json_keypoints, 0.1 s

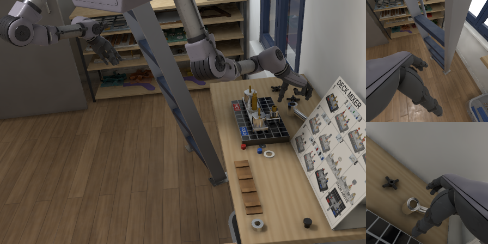R 413 -483 93, 0 0 -100, 67 -74 0, 96, tips 15 -10 124, 26 105 124, 5 98 126, -11 40 66, -27 38 59. L 158 250 219, 9 -53 -84, -70 -63 33, 96, tips 15 12 123, 26 -105 124, 5 -106 125, -16 -106 122, -40 -102 103. Base. Camera -828 -941 867, 63 54 -56, 60 -80 -10
{"right": {"points": [413.3, -483.5, 212.8, 374.4, -440.4, 92.8, 452.3, -526.3, 92.8], "thumb": [15.2, -10.1, 123.7], "index": [25.8, 104.6, 124.5], "middle": [5.0, 98.3, 125.6], "ring": [-11.3, 40.0, 66.0], "little": [-27.0, 37.6, 59.4]}, "left": {"points": [147.4, 314.0, 319.7, 117.5, 213.3, 237.7, 199.1, 286.7, 199.9], "thumb": [15.0, 12.0, 123.1], "index": [25.9, -105.4, 124.4], "middle": [5.0, -106.2, 125.3], "ring": [-16.1, -106.3, 121.7], "little": [-39.7, -102.0, 103.2]}, "base": [0.0, 0.0, 0.000]}

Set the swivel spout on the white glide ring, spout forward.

{"right": {"points": [413.3, -483.5, 212.8, 374.4, -440.4, 92.9, 452.3, -526.3, 92.8], "thumb": [15.0, -12.3, 123.0], "index": [25.5, 105.8, 123.8], "middle": [5.0, 106.7, 125.1], "ring": [-11.3, 39.9, 65.6], "little": [-27.3, 37.5, 58.8]}, "base": [0.0, -0.2, 0.000]}
